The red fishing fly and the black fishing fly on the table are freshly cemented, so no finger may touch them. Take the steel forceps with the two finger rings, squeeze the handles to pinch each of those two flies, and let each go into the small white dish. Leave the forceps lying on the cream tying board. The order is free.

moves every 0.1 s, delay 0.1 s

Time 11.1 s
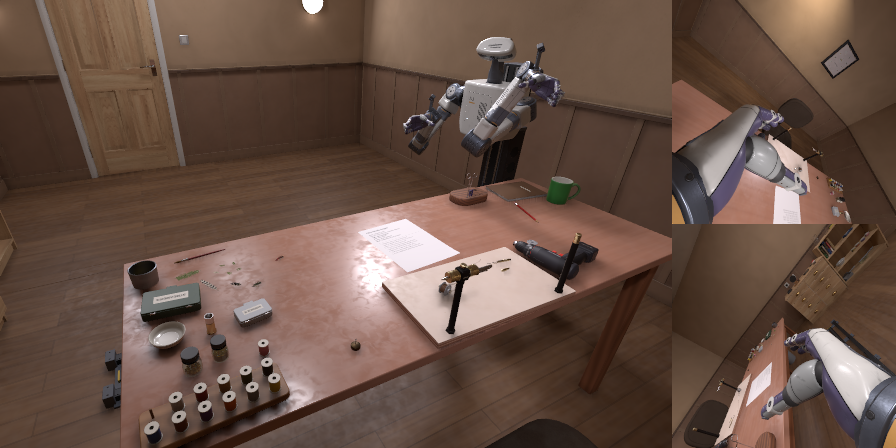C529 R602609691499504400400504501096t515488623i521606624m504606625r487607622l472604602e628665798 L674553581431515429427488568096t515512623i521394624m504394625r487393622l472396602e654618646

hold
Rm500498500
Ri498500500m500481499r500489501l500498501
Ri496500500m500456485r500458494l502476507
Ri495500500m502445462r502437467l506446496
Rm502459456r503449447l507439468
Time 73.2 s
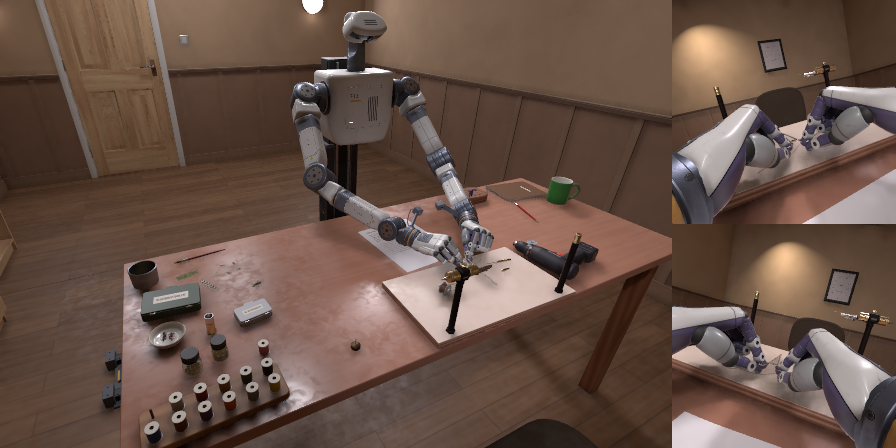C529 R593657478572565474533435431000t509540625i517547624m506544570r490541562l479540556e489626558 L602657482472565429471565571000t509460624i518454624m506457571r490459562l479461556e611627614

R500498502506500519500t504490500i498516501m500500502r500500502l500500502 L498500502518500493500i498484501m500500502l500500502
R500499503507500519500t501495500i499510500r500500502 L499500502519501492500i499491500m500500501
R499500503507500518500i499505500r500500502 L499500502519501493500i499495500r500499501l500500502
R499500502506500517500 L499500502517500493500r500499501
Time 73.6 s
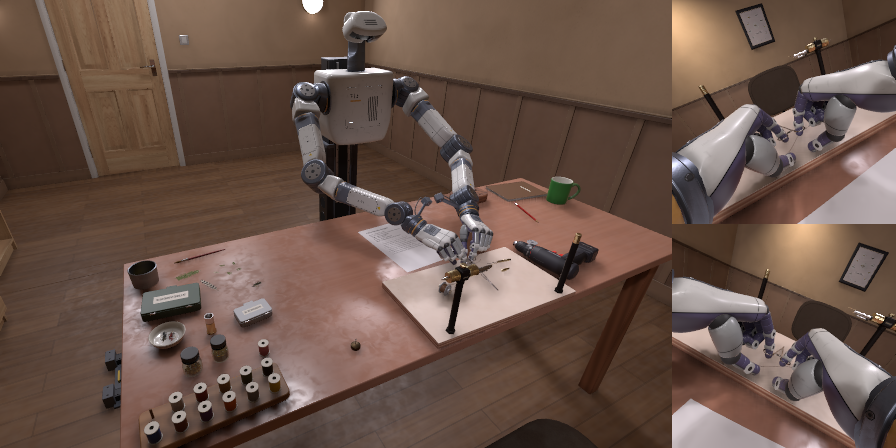C529 R593657479550585482549455426010t515529624i515565626m506544574r490541564l478539559e489619552 L601657484480585450478546586011t515471624i515435626m506456574r490460565l479461559e625607606

R500500501505500513500r500499501 L500501502513500495500e502467483
R500500501t500499500i500499500 L500500501507500497500i500501500
hold
hold
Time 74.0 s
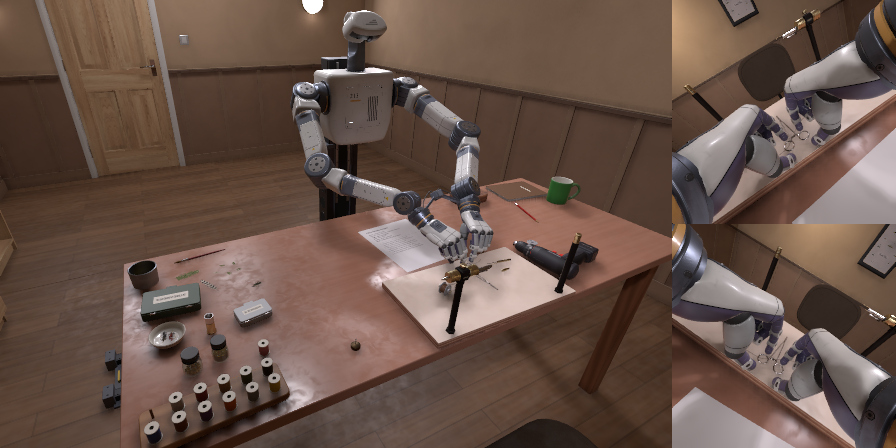C529 R592658480537592487555466424012t515529625i515567625m506544574r490540566l478539559e491615550 L602657485486592463480534592012t515472624i515433625m506456574r491460566l479461560e625599602

Li500501500
L499500500
hold
R499498500t500488500i500511500 L500498501t500512500i500488500
R497495501t501476500i500523500 L501495503t500524500i500476500
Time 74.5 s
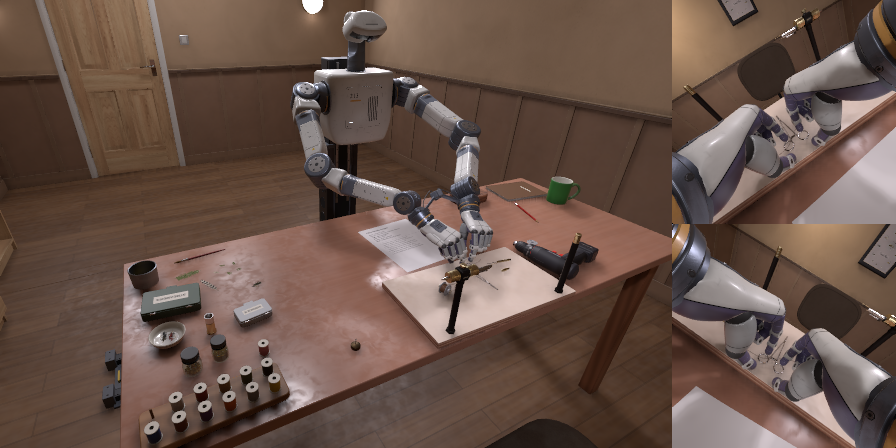C529 R592658480537592487555466424012t515528625i515566626m506544574r490540566l478539559e491615550 L601657485486592463480534592012t515472624i515434625m506456574r491460566l479461560e625599602

R493488503t500478500i500522500 L503488507
R489481505t500484499e480498494 L504481512
R483475509500500497500t500495500 L504474519498500502500
R477471516500500493500t500499500 L503470528495500505500
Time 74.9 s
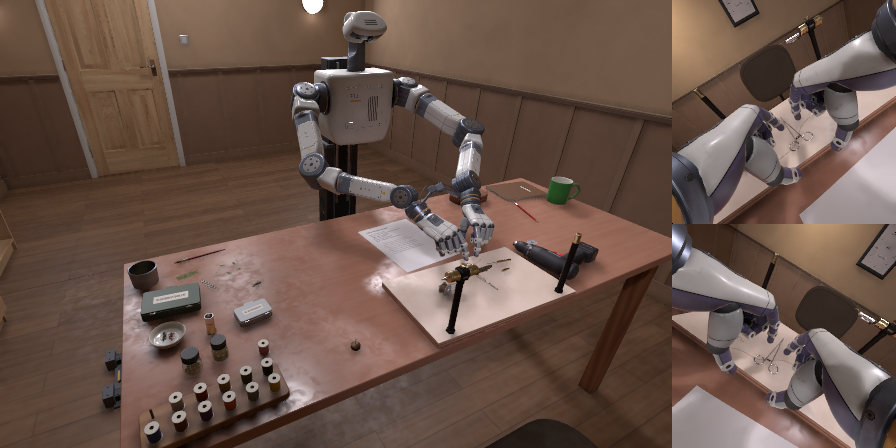C529 R589652482538592486555466424047t515504624i515589626m506544574r490540566l478539559e487615549 L603652488486592463480534592046t515495624i515411625m506456574r491460566l479461560e629598604

R471468523500501490500 L502468536493499508500
R468465527500501487500 L502466542491499509500
R467464528501501486500 L501465544490499510500e528509548
R467465528501501486500 L501465544489499510500e525506548
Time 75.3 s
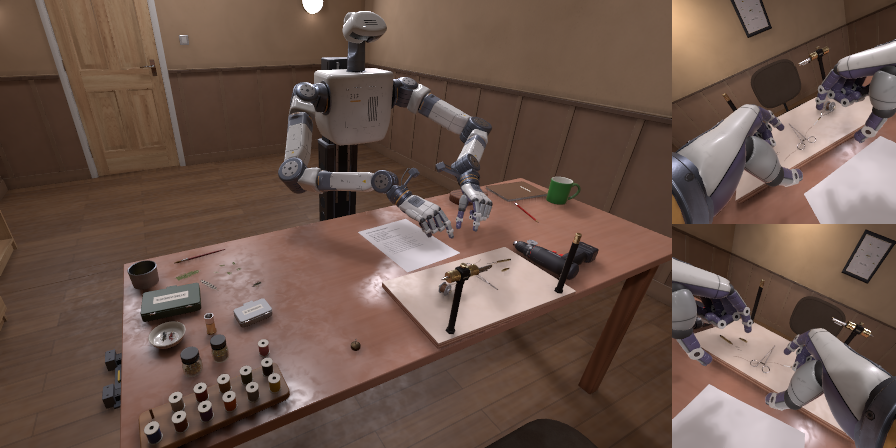C529 R578639491550585485548458423047t515504625i515589626m506544574r490540566l478539559e469619550 L603638502477585453475541587048t515496624i515411625m506456574r491460566l479461560e641599619

R468466528501501486500 L501466543490499510500e520506546
R468468527501501486500 L501468541490499509500e516506545
R473472523501500488500 L501473535492499508500e511505538
R481480516500500492500 L500481525494500506500
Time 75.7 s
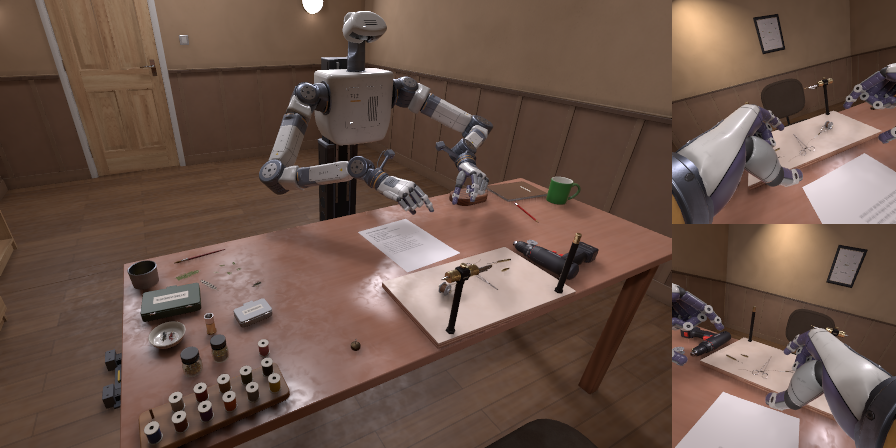C529 R565625501565574485538451422047t515504625i515589626m506544574r490540566l478539559e452624557 L603624519468574441467550580048t515496624i515411625m506456574r491460566l479461560e650602638

R490490508500500495500 L500490514497500504500
R496496502 L500497505
hold
hold
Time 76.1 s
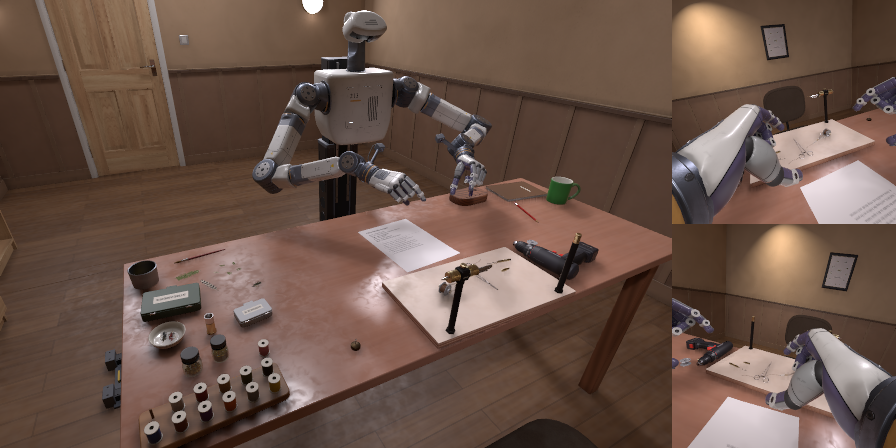C529 R561620505570570485535448422047t515504625i515589626m506544574r490540566l478539559e445624561 L603620524465570438465551578048t515496624i515411625m506456574r491460566l479461560e652603646

hold
hold
hold
L499500499
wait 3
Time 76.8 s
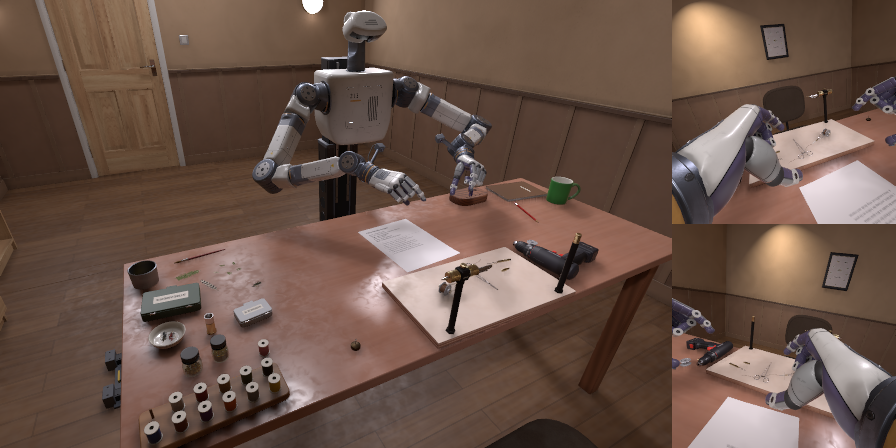C529 R561620505570570485535448422047t515504625i515589626m506544574r490540566l478539559e445624561 L603620524465570438465551578048t515496624i515411625m506456574r491460566l479461560e652603645

hold
hold
hold
hold
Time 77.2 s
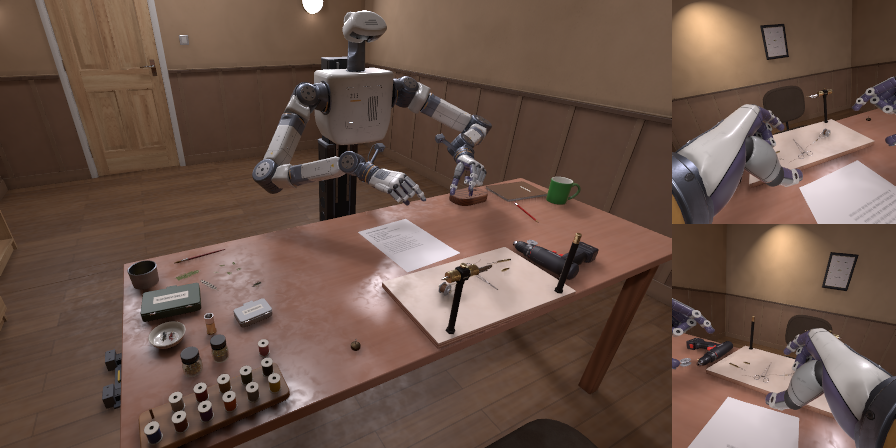C529 R561620505570570485535448422047t515504625i515589626m506544574r490540566l478539559e445624561 L603620524465570438465551578048t515496624i515411625m506456574r491460566l479461560e652603645

hold
hold
hold
hold
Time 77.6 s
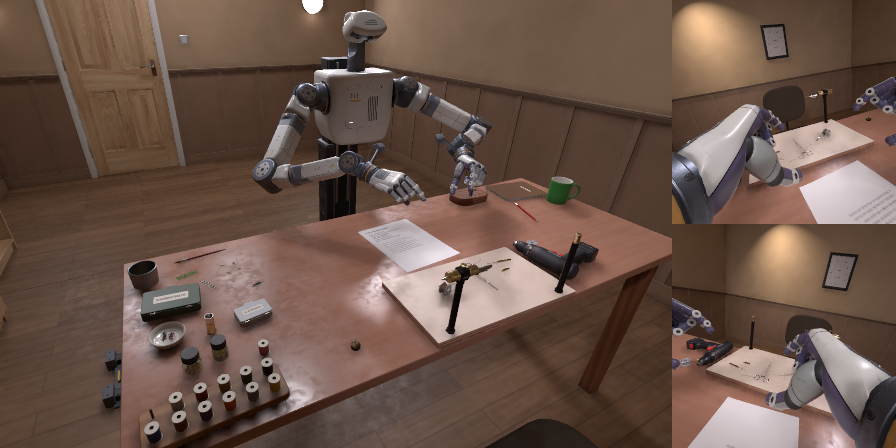C529 R561620505570570485535448422047t515504625i515589626m506544574r490540566l478539559e445624561 L603620524465570438465551578048t515496624i515411625m506456574r491460566l479461560e652603645

done
